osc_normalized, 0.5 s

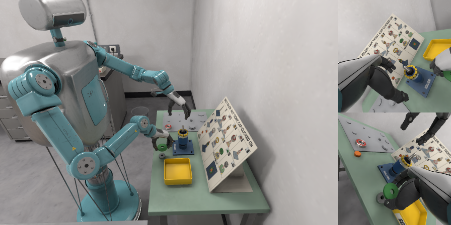R 432 -67 894, 0 0 -100, 92 39 0, 47, tips 15 16 124, 21 79 125, 4 78 125. L 523 46 1017, 0 0 -100, -92 39 0, 78, tips 15 0 124, 21 -93 125, 4 -93 125. Base. Camera 482 -778 1552, -1 85 -53, 100 -1 -3

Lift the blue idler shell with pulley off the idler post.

[-0.017, -0.009, -0.273, 0.000, 0.000, 0.000, 0.32, 0.000, 0.000, 0.000, 0.000, 0.000, 0.000, 0.000, 0.000, 0.000, 0.123, -0.238, -0.055, 0.000, 0.000, 0.000, -0.62, 0.000, 0.000, 0.000, 0.000, 0.000, 0.000, 0.000, 0.000, 0.000, 0.000, 0.000, 0.000]
